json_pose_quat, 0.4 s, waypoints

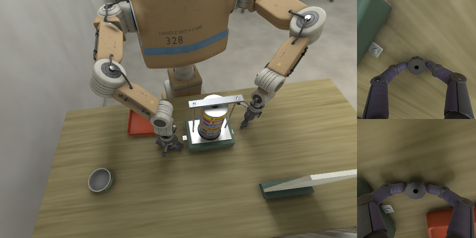R 427 -199 2, 0 0 -100, -45 -90 0, 37, tips 0 -29 130, 0 25 130. L 418 205 18, 0 0 -100, -58 82 0, 36, tips 0 27 146, 0 -25 146. Base. Camera 720 -190 774, -49 8 -87, 27 96 -6
{"right": {"position": [0.427, -0.199, 0.002], "rotation": [0.001, 0.973, -0.229, -0.001], "gripper": 0.037, "thumb": [0.000, -0.029, 0.130], "index": [0.000, 0.025, 0.130]}, "left": {"position": [0.418, 0.205, 0.018], "rotation": [0.000, 0.302, -0.953, 0.002], "gripper": 0.036, "thumb": [0.000, 0.027, 0.146], "index": [0.000, -0.025, 0.146]}, "base": [0.000, 0.000, 0.000]}

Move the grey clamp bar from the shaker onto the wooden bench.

{"right": {"position": [0.426, -0.199, 0.037], "rotation": [-0.003, 0.970, -0.241, -0.001], "gripper": 0.044, "thumb": [0.000, -0.030, 0.130], "index": [0.000, 0.030, 0.130]}, "left": {"position": [0.418, 0.205, 0.049], "rotation": [0.007, 0.304, -0.952, 0.008], "gripper": 0.098, "thumb": [0.000, 0.062, 0.146], "index": [0.000, -0.062, 0.146]}}
